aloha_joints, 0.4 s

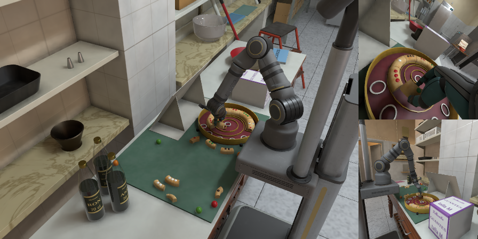R joints 37 41 36 129 92 -60 -2, 379 -120 73, 20 -5 -98, -25 -97 0, 13, tips 12 20 104, 12 56 105, 5 37 53. Torso joints 582. Base. Camera -60 1059 1045, 39 -69 -61, -87 -49 0
[0.639, 0.712, 0.621, 2.260, 1.612, -1.047, -0.040, 0.17, 0.012, 0.020, 0.104, 0.012, 0.056, 0.105, 0.005, 0.037, 0.053, 0.582, 0.000, 0.000, 0.000]

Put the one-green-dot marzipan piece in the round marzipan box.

[0.607, 0.811, 0.586, 2.221, 1.527, -1.075, 0.017, 0.00, 0.013, 0.033, 0.101, 0.014, 0.044, 0.102, 0.005, 0.037, 0.053, 0.581, 0.000, 0.000, 0.000]
